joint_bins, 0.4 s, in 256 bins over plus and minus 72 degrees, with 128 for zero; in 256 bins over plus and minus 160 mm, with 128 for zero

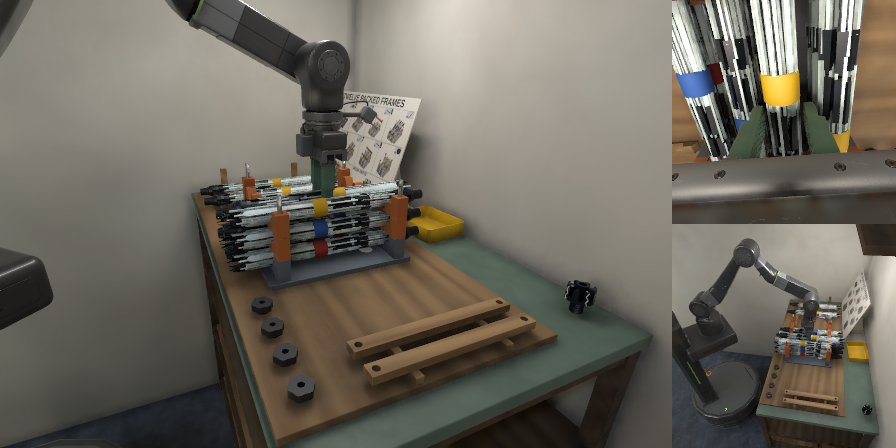R joints 42 53 63 0 64 2, 472 -463 131, -1 0 -100, -70 -71 0, 37. Torso joints 443. Base. Camera -151 -734 343, 87 34 -37, 37 -93 1

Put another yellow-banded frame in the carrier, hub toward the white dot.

127 122 126 127 135 125 85 128 128 128 128
